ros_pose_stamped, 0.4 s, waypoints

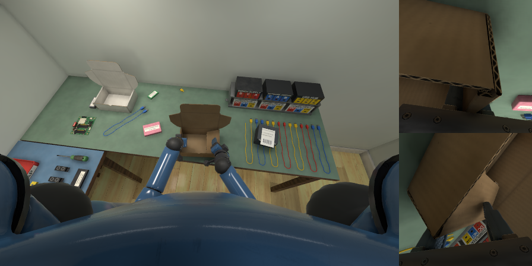R 458 -111 63, 77 -2 -64, 46 70 54, 60. L 498 114 26, 52 -2 -86, 4 100 0, 13. Base. Head 0 62. Camera 93 -1 881, 47 0 -88, 0 -100 0
right_pose: {position: {x: 0.4576, y: -0.1110, z: 0.0627}, orientation: {x: 0.351, y: 0.833, z: 0.156, w: 0.397}}
right_gripper: {position: 0.0598}
left_pose: {position: {x: 0.4980, y: 0.1143, z: 0.0256}, orientation: {x: 0.021, y: 0.963, z: -0.006, w: 0.269}}
left_gripper: {position: 0.0131}
base: {forward: 0.0000, left: 0.0000, turn_left: 0.000}
head: {pan: 0.000, tilt: 1.080}

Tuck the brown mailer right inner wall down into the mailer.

right_pose: {position: {x: 0.4730, y: -0.1026, z: 0.0469}, orientation: {x: 0.218, y: 0.910, z: 0.071, w: 0.346}}
right_gripper: {position: 0.0596}
left_pose: {position: {x: 0.4981, y: 0.1151, z: 0.0215}, orientation: {x: 0.024, y: 0.962, z: -0.008, w: 0.272}}
left_gripper: {position: 0.0002}
base: {forward: -0.0001, left: 0.0000, turn_left: 0.000}
